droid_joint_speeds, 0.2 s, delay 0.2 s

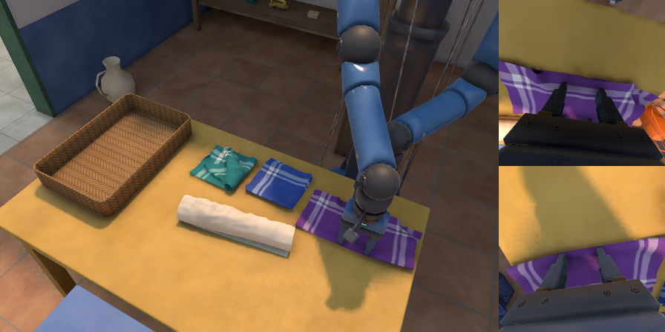R joints -32 38 33 0 -71 -150, 539 70 21, 0 0 -100, 4 -100 0, 55. L joints -27 -3 91 -7 -76 30, 435 64 21, 24 1 -97, -4 100 0, 54. Torso joints 763. Base. Camera 1108 68 810, -61 -32 -72, -48 88 2

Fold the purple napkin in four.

[0.00, 0.03, -0.07, 0.00, 0.05, 0.00, 0.42, 0.01, 0.02, -0.05, 0.00, 0.04, 0.00, 0.42, 0.000, 0.000, 0.000, 0.00]
